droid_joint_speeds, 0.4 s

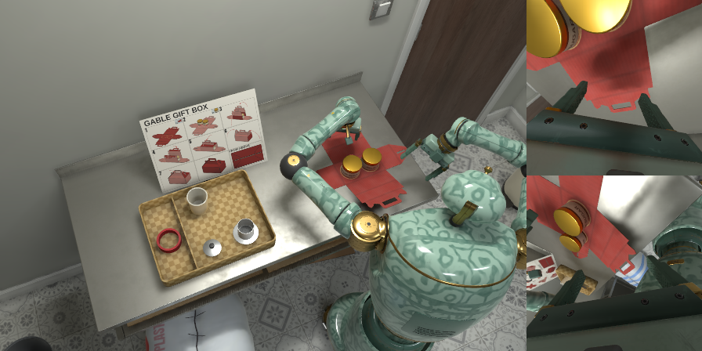R joints 103 21 -70 107 137 -94 -44, 418 45 157, -20 51 -83, -40 -82 -41, 110. L joints 104 54 -83 96 120 -104 71, 588 291 66, 18 -8 -98, 7 100 -7, 92. Torso joints 205. Base. Camera -518 517 1561, 51 4 -86, 11 -99 2

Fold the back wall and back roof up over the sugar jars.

[-0.33, 0.30, 0.06, 0.32, -0.41, 0.49, 0.30, 0.00, 0.04, -0.42, -0.14, -0.86, 0.11, -0.15, 0.31, 0.17, 0.000, 0.000, 0.000, 0.000]
